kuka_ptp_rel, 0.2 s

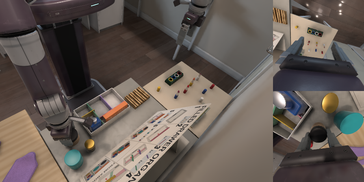R joints 13 62 23 73 0 21 113, 485 -286 50, 0 0 -100, 81 -58 0, 54. L joints 19 40 11 89 0 40 -12, 485 339 248, 0 1 -100, -13 99 1, 94. Torso joints 819. Base. Camera 776 -300 645, -39 48 -79, 67 74 12

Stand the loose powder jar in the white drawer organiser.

R: PTP_REL {A1 0.10, A2 -0.02, A3 0.00, A4 0.02, A5 0.11, A6 0.04, A7 -0.21}
R: GRIP(44.6)
